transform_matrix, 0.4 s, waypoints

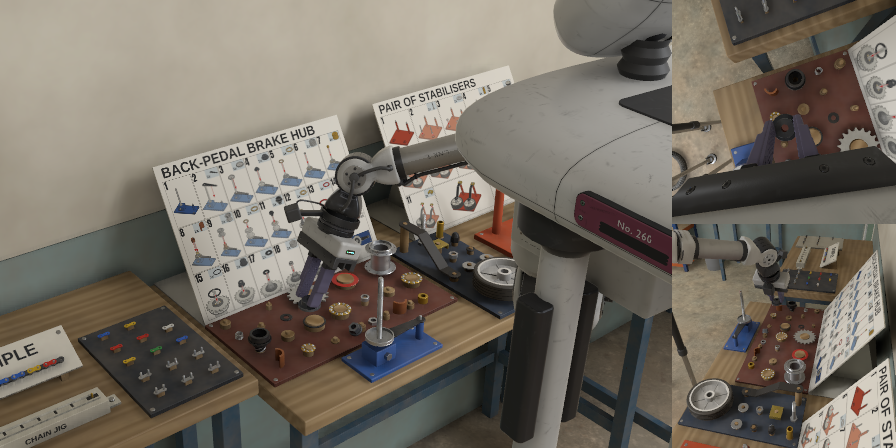R 702 89 102, 0 42 -91, 100 0 1, 26. Camera -443 791 948, 74 -49 -47, -55 -84 1
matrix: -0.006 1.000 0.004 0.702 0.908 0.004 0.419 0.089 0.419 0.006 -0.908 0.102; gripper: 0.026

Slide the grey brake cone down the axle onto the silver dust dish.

matrix: -0.002 1.000 -0.003 0.612 0.906 0.004 0.423 0.026 0.423 -0.002 -0.906 0.189; gripper: 0.021
